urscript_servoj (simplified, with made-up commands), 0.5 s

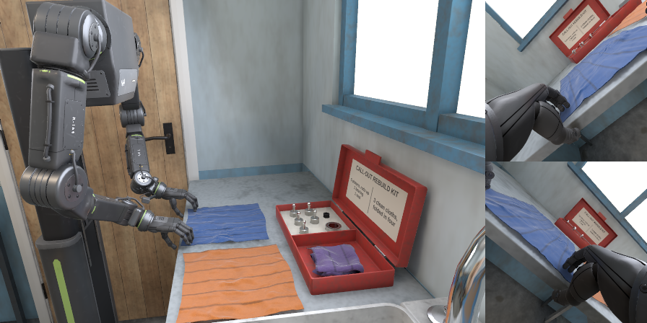R joints -12 17 -73 80 -75 -65 111, 217 -30 1, 37 0 -93, 93 0 37, 42, tips 13 14 104, 18 68 106, 3 70 105, -11 66 102, -23 67 92. L joints -13 40 -71 89 -75 -61 125, 222 188 2, 38 0 -93, -93 -1 -38, 41, tips 13 -14 104, 18 -67 105, 3 -69 105, -11 -65 102, -23 -67 92. Torso joints 936. Base. Camera 348 -926 514, 8 96 -28, 99 -9 -5
right: servoj([-0.2156, 0.3038, -1.2703, 1.3921, -1.3107, -1.1359, 1.9459])
right: rq_move(123)
right: set_thumb([0.013, 0.014, 0.104])
right: set_index([0.018, 0.068, 0.106])
right: set_middle([0.003, 0.070, 0.105])
right: set_ring([-0.011, 0.066, 0.102])
right: set_little([-0.023, 0.067, 0.092])
left: servoj([-0.2285, 0.7040, -1.2454, 1.5567, -1.3036, -1.0564, 2.1813])
left: rq_move(126)
left: set_thumb([0.013, -0.014, 0.104])
left: set_index([0.018, -0.067, 0.105])
left: set_middle([0.003, -0.069, 0.105])
left: set_ring([-0.011, -0.065, 0.102])
left: set_little([-0.023, -0.067, 0.092])
set_torso([0.936])
set_base([0.000, 0.000, 0.0000])

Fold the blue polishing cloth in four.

right: servoj([-0.2221, 0.3088, -1.2708, 1.4037, -1.3088, -1.1387, 1.9400])
right: rq_move(167)
right: set_thumb([0.013, 0.020, 0.104])
right: set_index([0.018, 0.058, 0.106])
right: set_middle([0.004, 0.062, 0.105])
right: set_ring([-0.011, 0.059, 0.102])
right: set_little([-0.023, 0.060, 0.092])
left: servoj([-0.2385, 0.7079, -1.2475, 1.5665, -1.3067, -1.0648, 2.1779])
left: rq_move(168)
left: set_thumb([0.013, -0.019, 0.104])
left: set_index([0.018, -0.058, 0.105])
left: set_middle([0.003, -0.060, 0.105])
left: set_ring([-0.011, -0.059, 0.102])
left: set_little([-0.023, -0.060, 0.092])
set_base([0.000, 0.000, -0.0001])
